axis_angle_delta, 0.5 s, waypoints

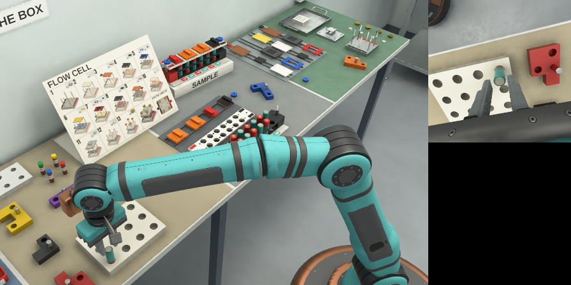R 383 747 91, 0 0 -100, -30 95 0, 27. Camera -273 859 1030, 62 -39 -68, -51 -86 3

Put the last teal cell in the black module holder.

position: 0.0 0.0 -2.4; rotation: 0.96 -0.18 0.23 0.2
